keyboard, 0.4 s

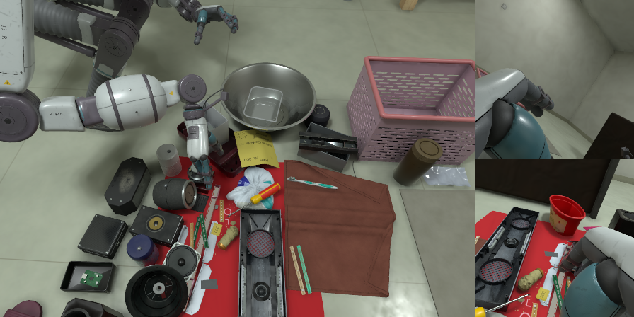R -74 801 526, 31 94 -14, -22 -7 -97, 83, tips 22 -13 152, 22 126 154, 9 54 92. L -85 644 1015, 7 16 -98, -92 40 0, 119, tips 21 13 152, 30 -130 154, 6 -130 154. Camera 992, 0 82 57, 100 0 0

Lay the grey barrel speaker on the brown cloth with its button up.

R> a106 r5 s13 k1 q1 j1 z3
